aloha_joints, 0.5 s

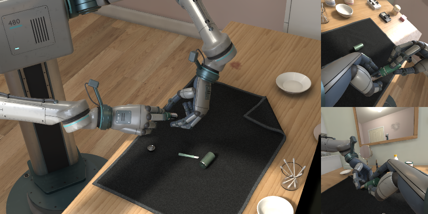R joints 84 14 89 69 -28 -25 -7, 597 215 120, -26 78 -58, 78 52 35, 15, tips 15 32 121, 24 60 122, 6 65 122, -8 29 64, -17 31 56. L joints 120 55 44 71 -6 -77 42, 585 266 87, -41 -73 -55, -83 3 56, 34, tips 15 -23 122, 24 -72 123, 6 -72 123, -8 -31 79, -18 -32 70. Torso joints 635. Camera 1524 -170 961, -71 30 -63, 43 90 -5
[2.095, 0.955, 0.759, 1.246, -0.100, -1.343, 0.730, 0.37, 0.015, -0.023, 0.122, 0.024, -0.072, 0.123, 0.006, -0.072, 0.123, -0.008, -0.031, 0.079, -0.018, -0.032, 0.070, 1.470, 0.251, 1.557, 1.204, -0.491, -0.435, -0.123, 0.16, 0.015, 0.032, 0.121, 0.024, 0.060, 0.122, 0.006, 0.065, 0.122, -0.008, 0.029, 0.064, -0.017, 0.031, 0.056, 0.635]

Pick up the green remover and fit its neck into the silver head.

[2.041, 0.900, 0.761, 1.029, 0.109, -1.584, 0.886, 0.36, 0.015, -0.023, 0.122, 0.024, -0.072, 0.123, 0.006, -0.072, 0.122, -0.008, -0.031, 0.078, -0.018, -0.033, 0.071, 1.470, 0.251, 1.558, 1.204, -0.490, -0.436, -0.124, 0.00, 0.017, 0.048, 0.115, 0.022, 0.051, 0.119, 0.006, 0.056, 0.119, -0.008, 0.029, 0.063, -0.016, 0.031, 0.058, 0.635]
